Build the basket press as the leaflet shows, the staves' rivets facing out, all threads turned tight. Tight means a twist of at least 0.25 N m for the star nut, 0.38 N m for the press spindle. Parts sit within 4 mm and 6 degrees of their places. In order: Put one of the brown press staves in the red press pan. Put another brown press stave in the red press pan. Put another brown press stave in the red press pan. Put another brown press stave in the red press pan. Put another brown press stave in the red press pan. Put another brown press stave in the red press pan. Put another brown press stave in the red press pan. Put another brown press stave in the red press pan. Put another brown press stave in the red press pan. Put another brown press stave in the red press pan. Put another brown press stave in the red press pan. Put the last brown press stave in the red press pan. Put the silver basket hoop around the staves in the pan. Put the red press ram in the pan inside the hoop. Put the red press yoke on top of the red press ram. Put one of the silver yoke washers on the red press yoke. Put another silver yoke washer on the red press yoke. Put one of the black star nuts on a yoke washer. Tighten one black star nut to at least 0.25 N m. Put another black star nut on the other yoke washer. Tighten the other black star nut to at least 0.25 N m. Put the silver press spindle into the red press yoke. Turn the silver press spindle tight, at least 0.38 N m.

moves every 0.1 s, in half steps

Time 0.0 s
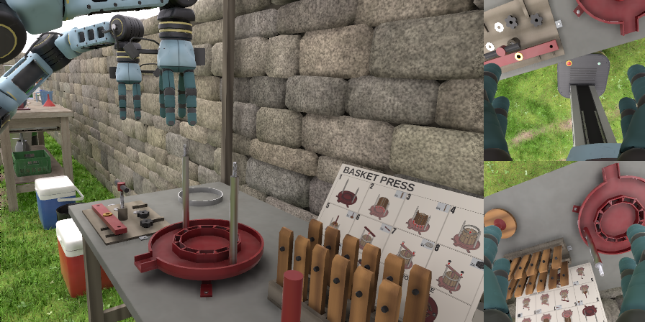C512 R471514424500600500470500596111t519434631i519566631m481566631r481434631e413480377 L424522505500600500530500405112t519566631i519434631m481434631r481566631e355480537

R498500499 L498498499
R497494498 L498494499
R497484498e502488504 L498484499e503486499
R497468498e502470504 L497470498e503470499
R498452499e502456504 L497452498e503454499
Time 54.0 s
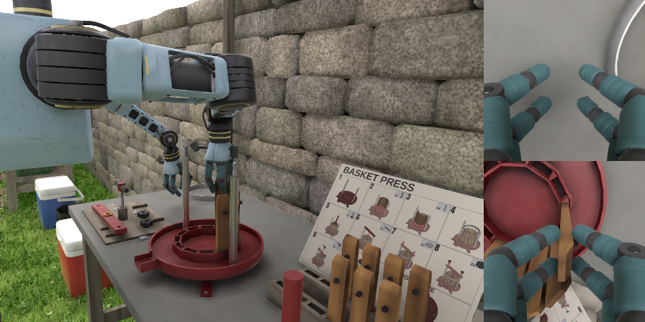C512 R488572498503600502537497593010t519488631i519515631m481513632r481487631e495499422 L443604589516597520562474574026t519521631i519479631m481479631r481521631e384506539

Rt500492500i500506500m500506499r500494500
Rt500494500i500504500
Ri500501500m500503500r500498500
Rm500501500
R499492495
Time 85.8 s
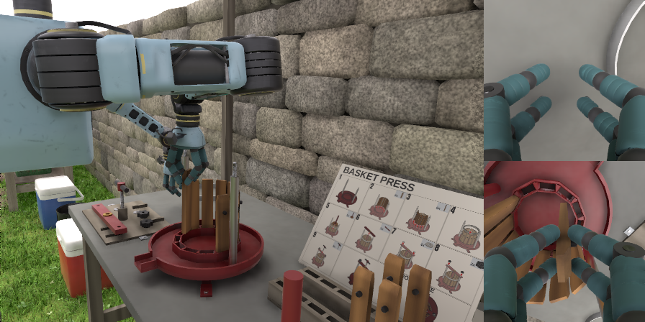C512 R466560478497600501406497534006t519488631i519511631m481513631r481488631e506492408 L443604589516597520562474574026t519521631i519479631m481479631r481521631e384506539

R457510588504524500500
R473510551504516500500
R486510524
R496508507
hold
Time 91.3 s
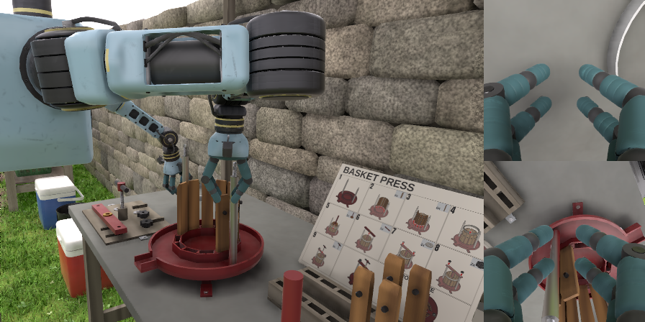C512 R497557433497600501400497495019t518482631i519518631m481518631r481482631e513491360 L443604588516597520562474574026t519521631i519479631m481479631r481521631e385506539

R639520397499460497500
R641522398498460496500
R642526399498462496500
R644530400499462497500
R643532402499462497500e476508457
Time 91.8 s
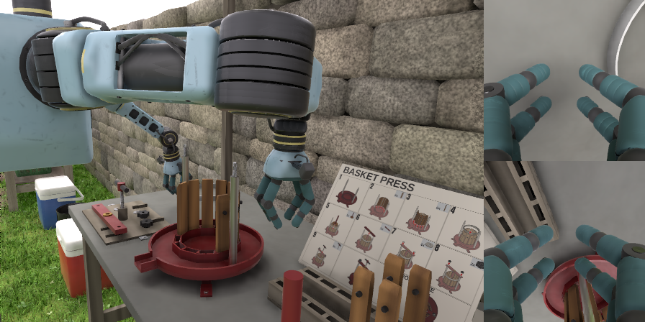C512 R526562413498600500405498468019t518482631i519518631m481518631r481482631e506494341 L443604588516597520562474574026t519521631i519479631m481479631r481521631e385506539

R643532402500460496500e485504471
R641532403500460496500e492504486
R634532406500462496500e499504497
R609528422499470497500
R579520442499478497500
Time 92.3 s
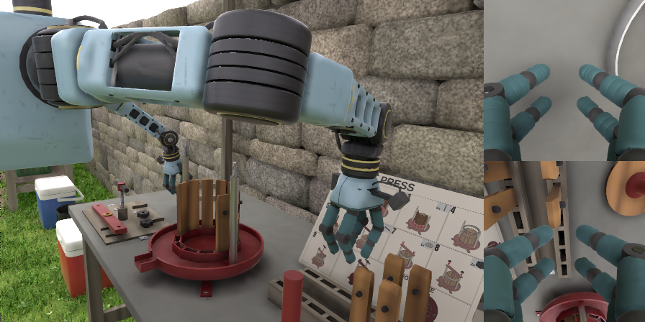C512 R552568395498600501416499446019t518482631i519518631m481518631r481482631e504495337 L443604588516597520562474574026t519521631i519479631m481479631r481521631e385506538

R548512465
hold
hold
R499500497499498497500
hold
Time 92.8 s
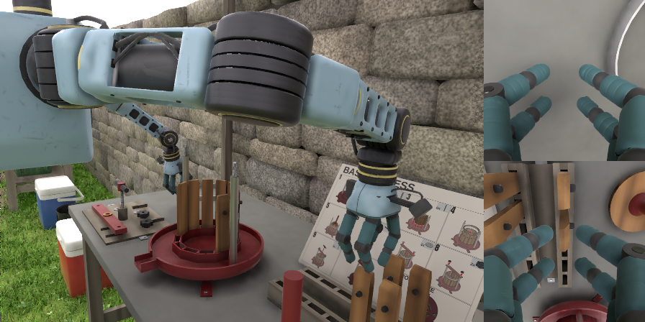C512 R556569392499600500418500442019t518482631i519518631m481518631r481482631e505495338 L443604588516597520562474574026t519521631i519479631m481479631r481521631e385506538

hold
R499498497
R499504497
R498518499
R498534499
R498548499
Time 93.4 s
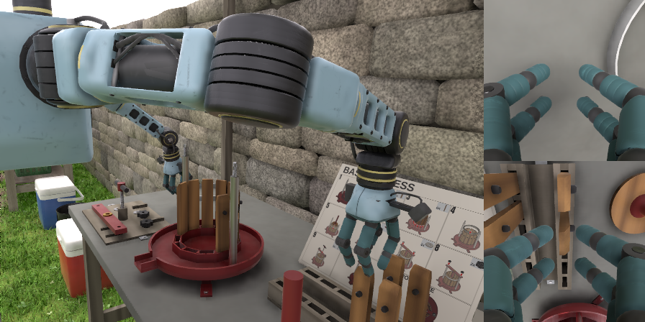C512 R556571392500600500418500442019t518482631i519518631m481518631r481482631e505496339 L443604588516597520562474574026t519521631i519479631m481479631r481521631e385506538

R498552499
R497546498
R498532499t500505500i500495500m500496500r500504500
R497518498
Rt500505500i500495500m500496500r500504500
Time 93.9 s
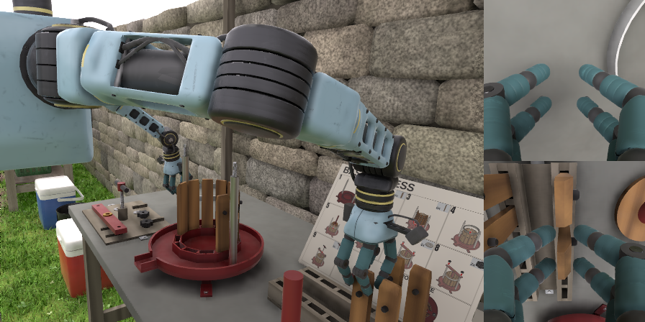C512 R556580392500600500418500442013t518486631i519515631m481516631r481484631e506498340 L443604588516597520562474574026t519521631i519479631m481479631r481521631e385506538

Rt500505500i500495500m500496500r500504500
R498500499t500505500i500495500m500496500r500504500
Rt500505500i500495500m500496500r500504500
Rt500501499i500498499m500498499r500501499
Rt500502499i500495498m500495498r500505498
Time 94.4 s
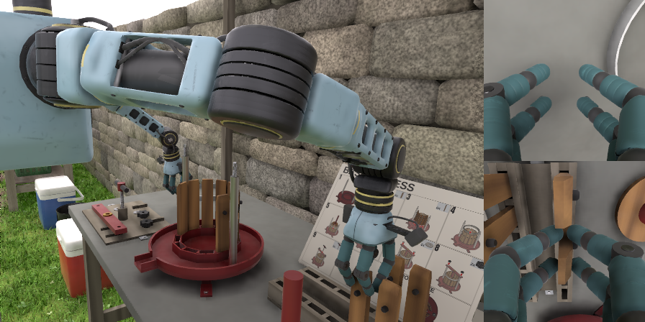C512 R556580392500600500418500442002t518491631i519510631m481513631r481487631e506498340 L443604588516597520562474574026t519521631i519479631m481479631r481521631e385506538

Ri500496498
R498498499t500503499i500496498m500494498r500507498
R498492499r500506498
R498476499
R498452499m500495498
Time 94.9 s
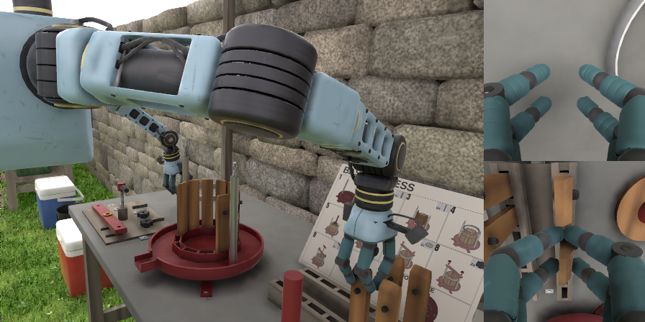C512 R556578392500600500418500442000t519493630i519507630m481513631r481488631e506498340 L443604588516597520562474574026t519521631i519479631m481479631r481521631e385506538

R498420499
R488402505500502500500
R458410522500506500500
R422430541500510500500
R386454562499514502500
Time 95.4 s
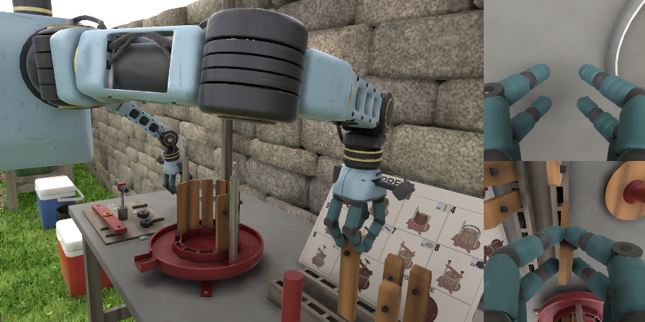C512 R549562396501600500416501445000t519493630i519507630m481513631r481488631e503495336 L443604588516597520562474574026t519521631i519479631m481479631r481521631e385506538

R362472576499518502500i500498499m500494498
R349482584500520504500e510490515 Le504502500
R345488587500520504500
R344488588500520504500
R346490589501520503500
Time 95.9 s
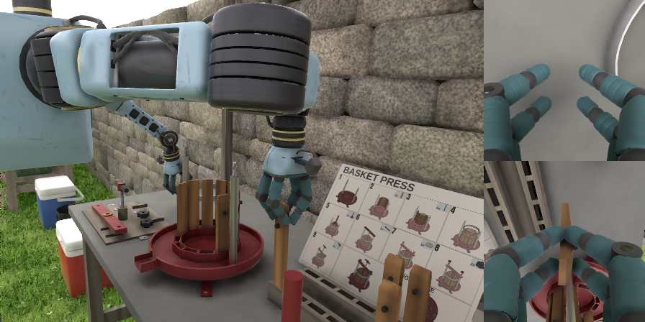C512 R520558414500600499410500457000t519493630i519507630m481513631r481488631e505493338 L443604588516597520562474574026t519521631i519479631m481479631r481521631e385506539

R346490592501522503500
R349492596501522503500e544488601
R353494600501522505500e542486625
R360498609501520505500e536490647
R368504618501520505500e524496663
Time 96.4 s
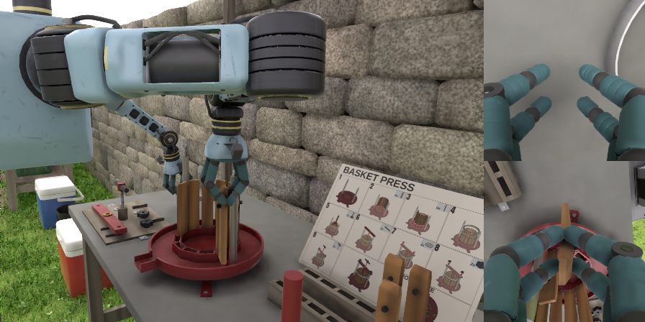C512 R491557435499600499404499471000t519493630i519507630m481513631r481488631e513491359 L443604589516597520562474574026t519521631i519479631m481479631r481521631e385506538

R377508628502520504500e508500675
R386510635502522504500
R392512641502522504500
R399512645502520504500
R408512637502518504500
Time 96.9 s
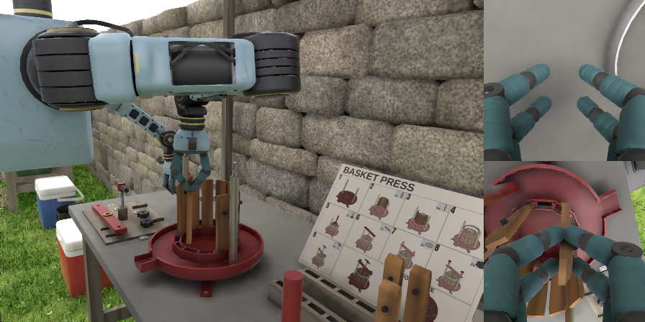C512 R470559464497600499401497485000t519493630i519507630m481513631r481488631e511492395 L443604589516597520562474574026t519521631i519479631m481479631r481521631e385506539

R428510611503516502500
R447508578503512502500
R469508542
R485508519
Rr500505499
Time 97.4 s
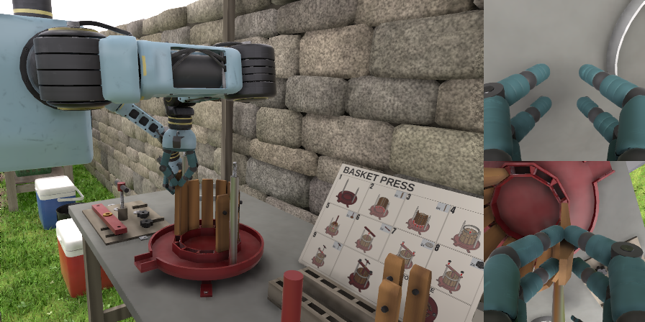C512 R462561477496600500400496491000t519493630i519507630m481513631r481488631e504494412 L443604589516597520562474574026t519521631i519479631m481479631r481521631e385506539

hold
hold
Rr500505498
R499500497i500498500
hold
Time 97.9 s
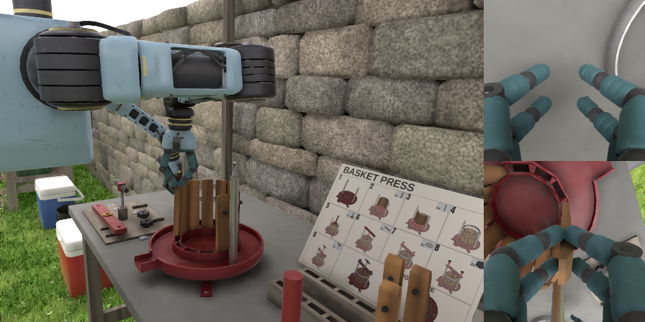C512 R461562477496600501400496491000t519493630i519507630m481513631r481488631e504495412 L443604589516597520562474574026t519521631i519479631m481479631r481521631e385506539

R499502497505494499500m500495498
R501506498509488496500
R501514498509486496500
R499520497
R499526497
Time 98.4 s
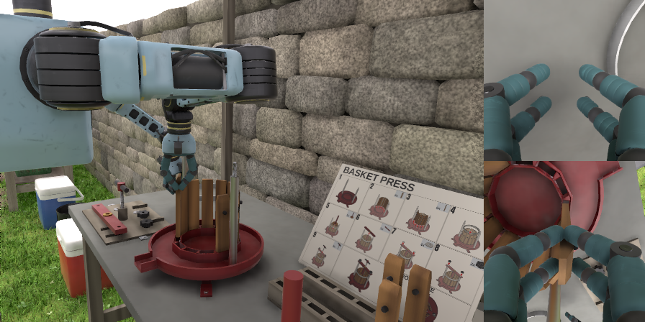C512 R462564477498600505401498484000t519493630i519507630m481513631r481488631e504495411 L443604589516597520562474574026t519521631i519479631m481479631r481521631e385506539

R499530497
R499524497502500501500
hold
hold
hold
R499500497
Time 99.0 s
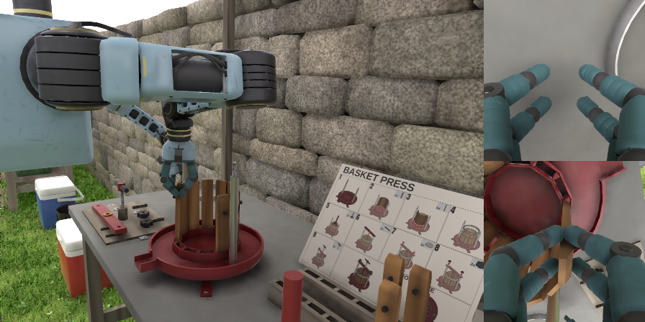C512 R462568477497600506401498484000t519493630i519507630m481513631r481488631e504498411 L443604589516597520562474574026t519521631i519479631m481479631r481521631e385506539

hold
R499504497
R499514497
R499522497501500498500
R499522497
R498518496
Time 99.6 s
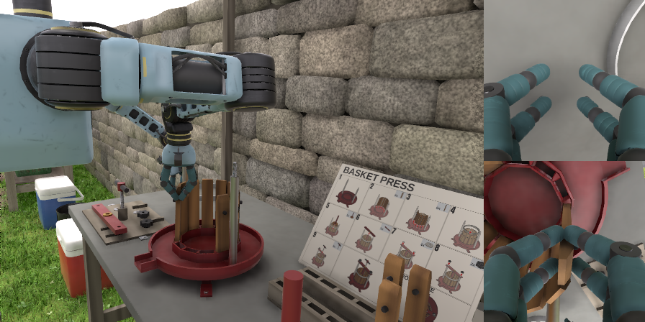C512 R462571477498600506401499484000t519493630i519507630m481513631r481488631e504499412 L443604589516597520562474574026t519521631i519479631m481479631r481521631e385506539

Rt500497500i500502500m500498499r500501499
R499504497500500500500t500492501i500508501m500503500r500497500
Rt500490501i500511501m500505500r500494500
Ri500510501m500505500
hold
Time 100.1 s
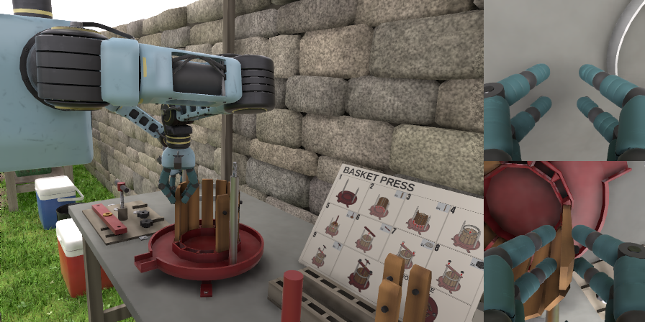C512 R461572477498600506401499484016t519483631i519516631m481517631r481483631e504500412 L443604589516597520562474574026t519521631i519479631m481479631r481521631e385506539

Ri500502500
hold
R499496497
R504488498
R505470499
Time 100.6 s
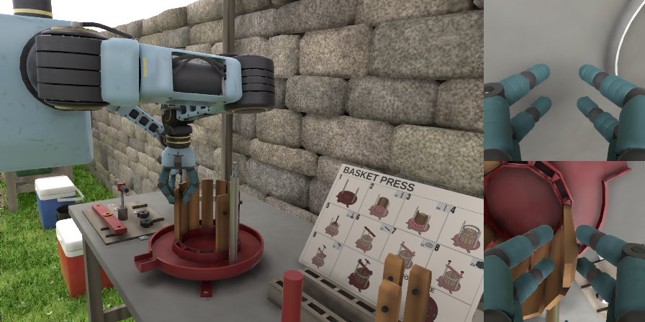C512 R462572477498600506401499484019t519482631i519518631m481518631r481482631e504499412 L443604589516597520562474574026t519521631i519479631m481479631r481521631e385506539

R504436498
R508410486
R526406458500496500500
R548418424498492499500
R571434391498488499500
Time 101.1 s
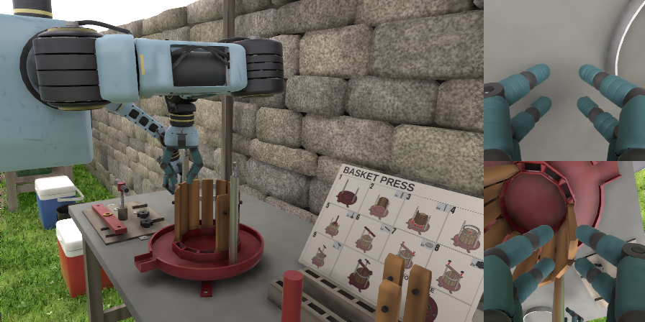C512 R465557472498600506402499483019t519482631i519518631m481518631r481482631e508492405 L443604589516597520562474574026t519521631i519479631m481479631r481521631e385506539

R587448372497486498500e547468361
R593456362496484500500
R598466360496484500500
R607482365496484500500
R616500373497484498500
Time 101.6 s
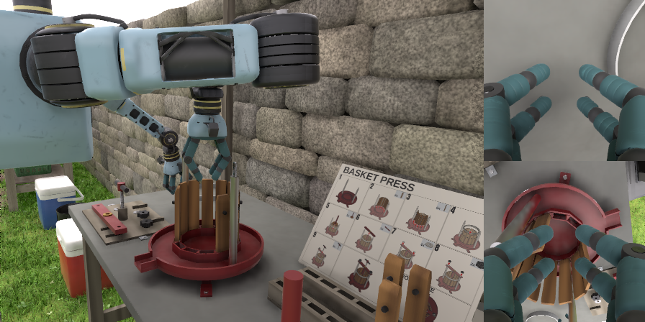C512 R484548446498600505404499473019t519482631i519518631m481518631r481482631e515488373 L443604589516597520562474574026t519521631i519479631m481479631r481521631e385505538

R624516379497484498500
R628528384497482498500
R632534386497482498500
R635538388497484498500
R637540389495484497500
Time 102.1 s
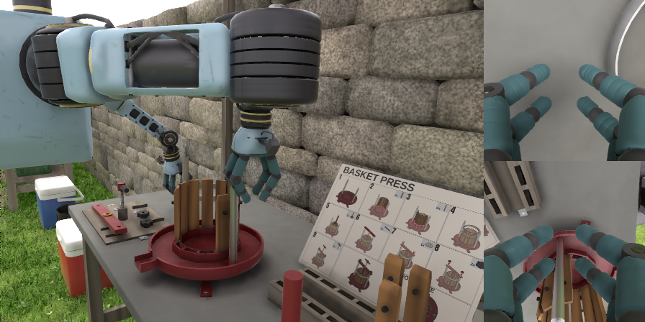C512 R510553423498600504408499461019t519482631i519518631m481518631r481482631e508492345 L443604588516597520562474574026t519521631i519479631m481479631r481521631e385506538

R638540392495484497500
R636540391495484497500
R638540392498484496500
R638542392498484496500
R637542394498484496500
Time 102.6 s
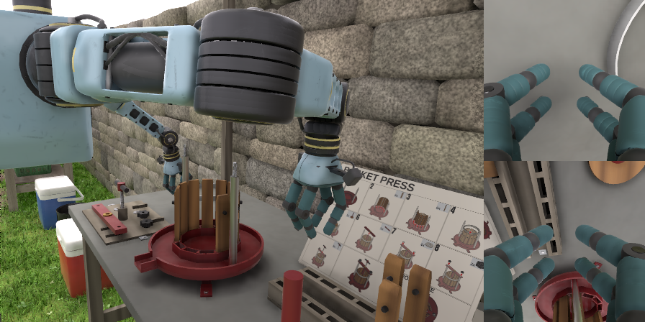C512 R538561402498600502413499451019t519482631i519518631m481518631r481482631e502495334 L443604588516597520562474574026t519521631i519479631m481479631r481521631e385505538

R634542394498484496500
R625538401498486496500e513504514
R601530419498488496500e512500519
R572520442
R540510465498494496500
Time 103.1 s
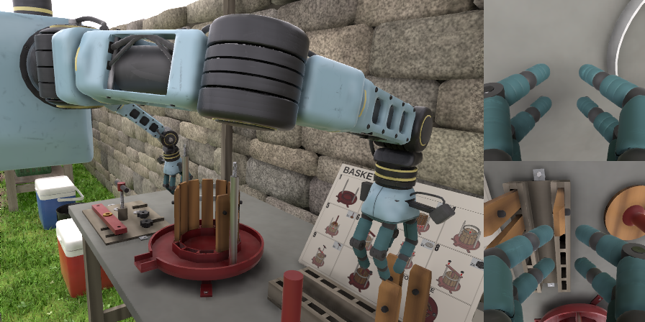C512 R561568384498600501418499443019t519482631i519518631m481518631r481482631e503496336 L443604588516597520562474574026t519521631i519479631m481479631r481521631e385506539

hold
hold
R499500497499500497500
hold
hold
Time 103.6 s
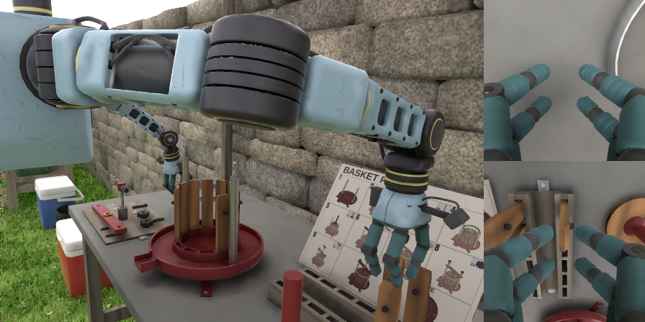C512 R563569382500600500418500442019t519482631i519518631m481518631r481482631e504496337 L443604588516597520562474574026t519521631i519479631m481479631r481521631e385506538

R498516499
R498532499
R497548498
R498554499
R497548498
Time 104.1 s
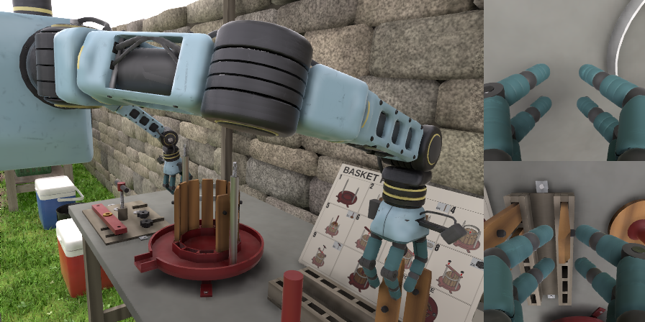C512 R563575382500600500418500442019t519482631i519518631m481518631r481482631e504498338 L443604588516597520562474574026t519521631i519479631m481479631r481521631e385506538

R498536499t500505500i500495500m500495500r500505500
R497522498
Rt500505500i500495500r500505500
Rt500505500i500495500m500495500r500505500
Rt500505500i500495500m500495500r500505500
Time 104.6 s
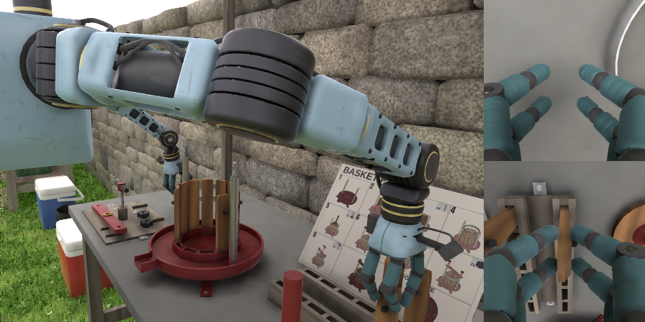C512 R563580382500600500418500442008t519488631i519513631m481514631r481487631e505499339 L443604588516597520562474574026t519521631i519479631m481479631r481521631e385506538

Rt500501500i500499500m500499500r500501500
Rt500503498i500494497m500495497r500505497
Rm500495497
Rm500495498
hold
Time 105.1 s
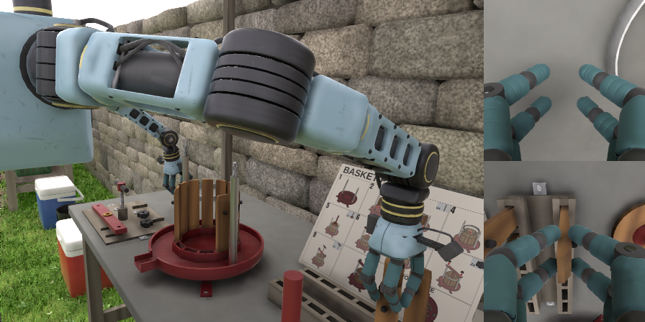C512 R563580382500600500418500442006t519489631i519511631m481512630r481488631e505499339 L443604588516597520562474574026t519521631i519479631m481479631r481521631e385506538

R497494501i500496499
R497480501r500505499
R497458501
R498426499
R492402502
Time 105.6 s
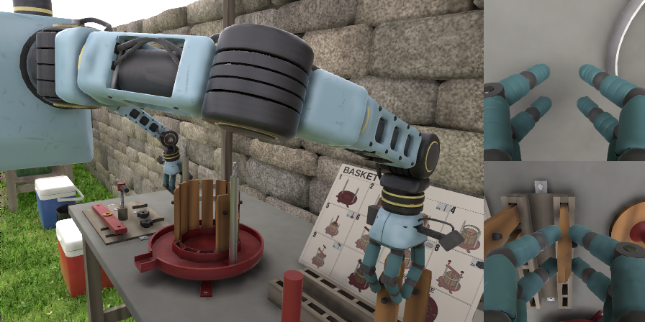C512 R563575382500600500418500442006t519489631i519512631m481513631r481488631e504498338 L443604588516597520562474574026t519521631i519479631m481479631r481521631e385506538

R465408521
R430430543
R395460567
R371480585499500502500
R356492595
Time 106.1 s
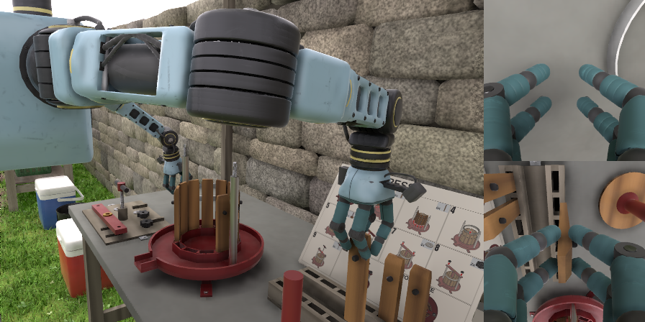C512 R549562391501600500418501442006t519489631i519512631m481513631r481488631e501495333 L443604588516597520562474574026t519521631i519479631m481479631r481521631e385506539

R351498599500500504500e513496517
R349500600e522494531
R350498601e532494546
R349498603e539496561
R349498603501500505500e544498580
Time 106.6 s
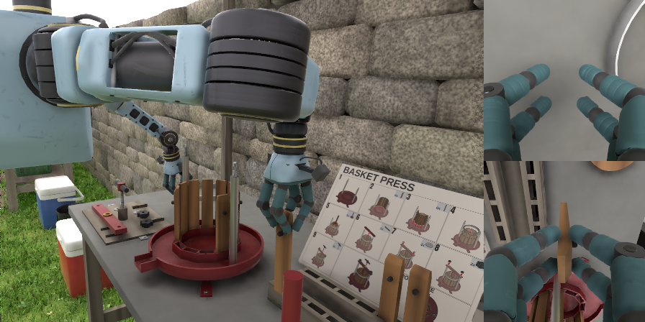C512 R520561412500600499418500442006t519489631i519512631m481513631r481488631e505494339 L443604588516597520562474574026t519521631i519479631m481479631r481521631e385506538

R349500603e544496601
R351498604
R355498609
R361498614501500503500
R369498621
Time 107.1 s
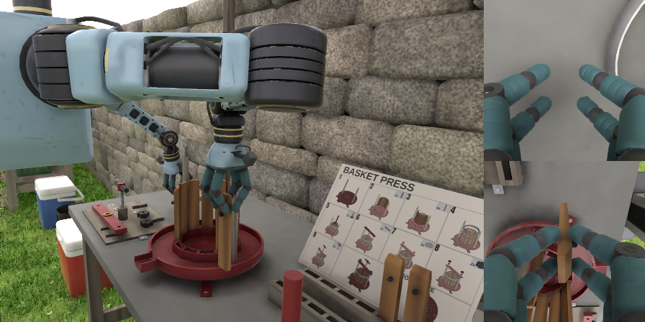C512 R492561435499600499418498442006t519489631i519512631m481513631r481488631e514494363 L443604589516597520562474574026t519521631i519479631m481479631r481521631e385506538

R377498630500500504500e501504680
R388498636e481502678
R397498637
R417498614502500504500
R438498584
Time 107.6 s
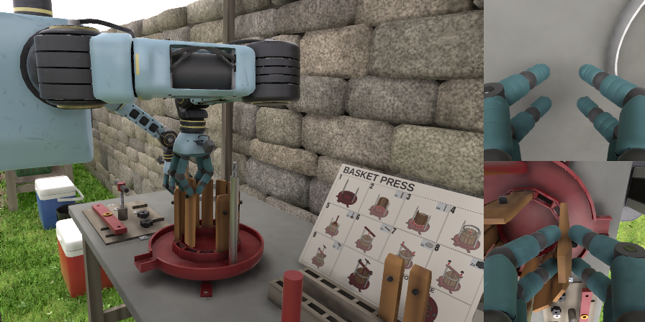C512 R471561462497600497418496442006t519489631i519512631m481513631r481488631e511495398 L443604589516597520562474574026t519521631i519479631m481479631r481521631e385506539

R463502548
R481506521
hold
hold
hold
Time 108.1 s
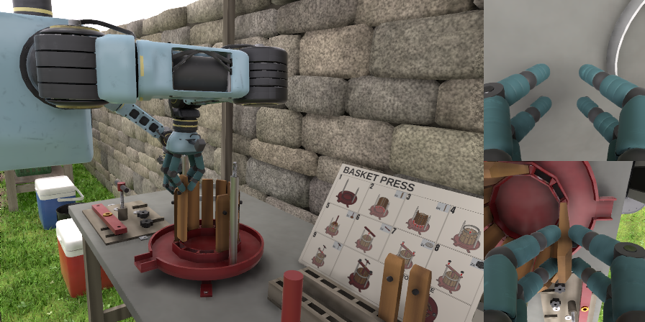C512 R466562468496600499418496442006t519489631i519512631m481513631r481488631e508496404 L443604589516597520562474574026t519521631i519479631m481479631r481521631e385506539

hold
hold
hold
R496502502
R493508508501500503500
R493518508
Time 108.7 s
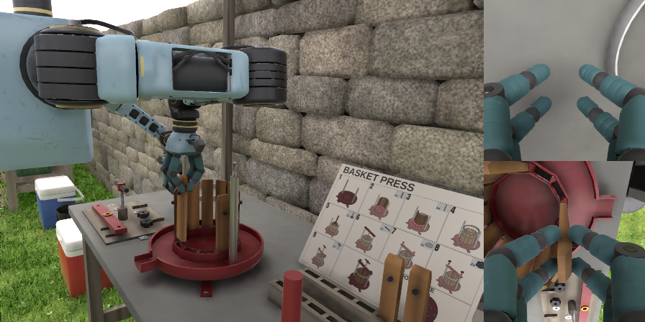C512 R466562469496600499418496442006t519489631i519512631m481513631r481488631e508496405 L443604589516597520562474574026t519521631i519479631m481479631r481521631e385506539

R495526504
R498530499
R498530496
R498522496
R499512497
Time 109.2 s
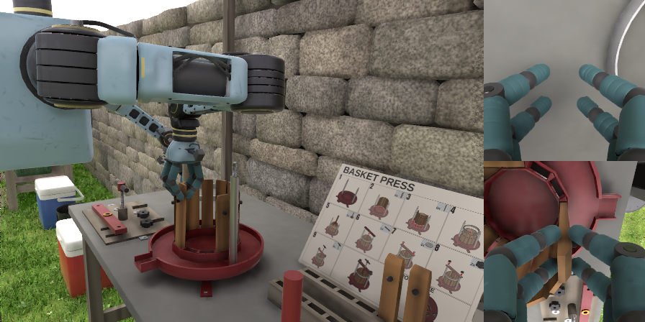C512 R465568470495600499418495442006t519489631i519512631m481513631r481488631e507499406 L443604589516597520562474574026t519521631i519479631m481479631r481521631e385506539

hold
hold
hold
R499510497
R498522496501502498500
R498526496
